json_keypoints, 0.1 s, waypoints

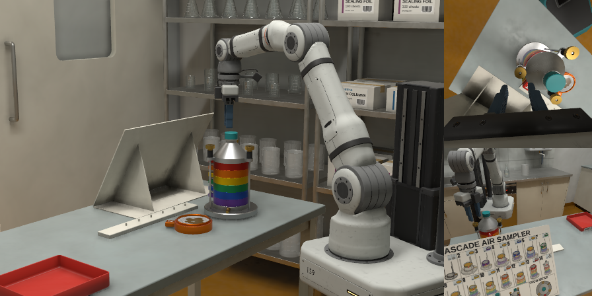R 69 -600 266, 1 0 -100, 43 90 0, 37. Base. Camera 1144 1181 621, -50 -84 -20, -86 51 0
{"arm": {"points": [68.0, -599.8, 385.9, 56.8, -625.9, 265.9, 81.1, -574.6, 265.9]}, "base": [0.0, 0.0, 0.000]}

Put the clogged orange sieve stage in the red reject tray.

{"arm": {"points": [119.4, -603.3, 397.7, 101.6, -644.9, 277.8, 138.9, -562.8, 277.7]}, "base": [0.3, 0.0, 0.000]}
